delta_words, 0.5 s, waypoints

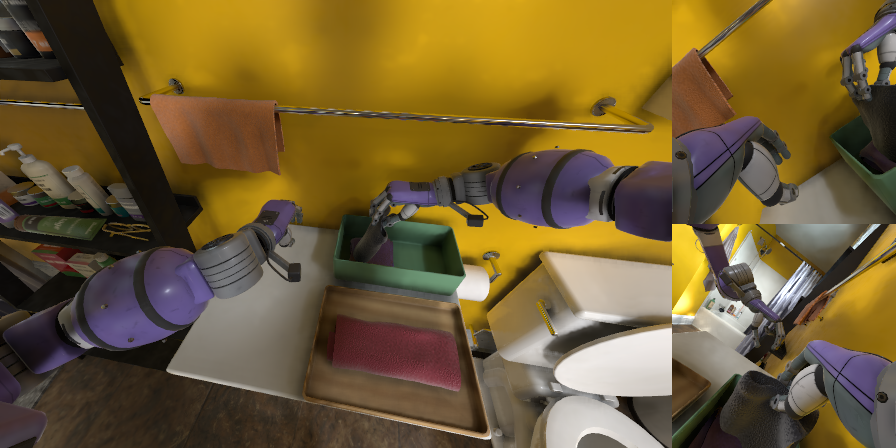R 104 374 392, -50 86 8, -85 -51 13, 6, tips 20 35 125, 25 56 127, 7 55 125, -11 43 56. L -98 372 359, 8 88 48, -14 48 -86, 36, tips 15 -21 124, 23 -73 126, 6 -73 125, -10 -40 66. Base. Head 9 45. Camera 533, 0 70 71, 100 0 0

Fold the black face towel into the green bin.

R right 22 down 26 near 2 tipnear 1 tipright 2 close 6t497520493i497487495m499491495r500500500 L right 0 open 1t500500501m500501500r500499499 B500500500 E501500
